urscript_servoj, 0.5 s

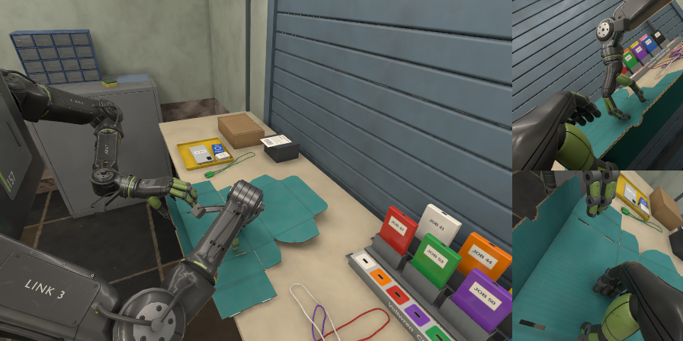R joints 49 25 -57 81 72 -71 -41, 490 -66 20, -2 -11 -99, 15 98 -11, 49, tips 15 13 124, 21 75 124, 4 78 124, -12 81 122, -27 83 109. L joints 51 44 -109 129 -43 -69 100, 383 48 72, 58 -27 -77, -69 33 -64, 71, tips 14 1 124, 21 -85 126, 4 -86 125, -12 -86 122, -27 -88 109. Torso joints 457. Base. Camera 319 -568 592, 36 76 -55, 91 -42 2
servoj([0.8575, 0.4389, -0.9867, 1.4127, 1.2542, -1.2464, -0.7098]) # right
rq_move(126) # right
set_thumb([0.015, 0.013, 0.124]) # right
set_index([0.021, 0.075, 0.124]) # right
set_middle([0.004, 0.078, 0.124]) # right
set_ring([-0.012, 0.081, 0.122]) # right
set_little([-0.027, 0.083, 0.109]) # right
servoj([0.8978, 0.7724, -1.9059, 2.2489, -0.7558, -1.2089, 1.7447]) # left
rq_move(65) # left
set_thumb([0.014, 0.001, 0.124]) # left
set_index([0.021, -0.085, 0.126]) # left
set_middle([0.004, -0.086, 0.125]) # left
set_ring([-0.012, -0.086, 0.122]) # left
set_little([-0.027, -0.088, 0.109]) # left
set_torso([0.457])
set_base([0.000, 0.000, 0.0000])

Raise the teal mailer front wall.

servoj([0.8490, 0.4308, -1.0069, 1.3874, 1.2332, -1.2456, -0.7150]) # right
rq_move(101) # right
set_index([0.022, 0.089, 0.126]) # right
set_middle([0.004, 0.084, 0.127]) # right
set_ring([-0.012, 0.082, 0.122]) # right
servoj([1.0299, 0.6084, -1.7328, 2.1092, -0.1918, -1.2870, 1.6018]) # left
rq_move(115) # left
set_thumb([0.016, -0.018, 0.124]) # left
set_base([0.000, 0.000, 0.0003])
